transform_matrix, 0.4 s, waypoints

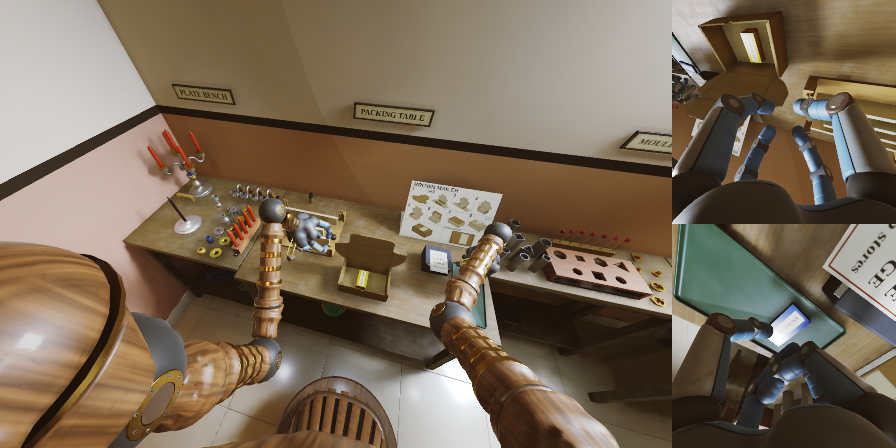R 729 -451 849, -3 -11 -99, 96 -28 0, 54, tips 0 -34 175, -25 0 113, 0 39 179, 16 0 147. L 630 211 1024, 34 -41 -85, -55 65 -53, 44, tips 0 32 179, 32 0 179, 0 -31 179, -32 0 179. Base. Camera 113 19 1755, 64 16 -75, 24 -97 0
right matrix: 0.273 0.961 -0.034 0.729 0.955 -0.275 -0.114 -0.451 -0.119 -0.002 -0.993 0.849; gripper: 0.054; thumb: 0.000 -0.034 0.175; index: -0.025 0.000 0.113; middle: 0.000 0.039 0.179; ring: 0.016 0.000 0.147
left matrix: -0.764 -0.549 0.339 0.630 -0.645 0.648 -0.405 0.211 0.003 -0.528 -0.849 1.024; gripper: 0.044; thumb: 0.000 0.032 0.179; index: 0.032 0.000 0.179; middle: 0.000 -0.031 0.179; ring: -0.032 0.000 0.179
base: 0.000 0.000 0.000

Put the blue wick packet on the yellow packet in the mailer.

right matrix: 0.273 0.962 -0.032 0.726 0.955 -0.275 -0.114 -0.450 -0.118 0.000 -0.993 0.804; index: -0.026 0.000 0.113; ring: 0.020 0.000 0.142
left matrix: -0.764 -0.549 0.339 0.630 -0.645 0.648 -0.406 0.211 0.003 -0.528 -0.849 1.024; index: 0.031 0.000 0.178
